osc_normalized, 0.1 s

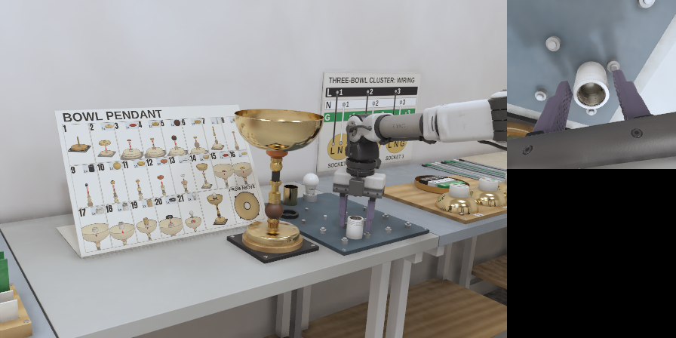R 534 335 34, 0 0 -100, -83 -56 0, 49. Base. Camera -248 1183 425, 80 -56 -23, -57 -82 4

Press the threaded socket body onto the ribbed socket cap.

[0.000, 0.000, 0.000, 0.000, 0.000, 0.000, 0.83, 0.000, 0.000, 0.000]
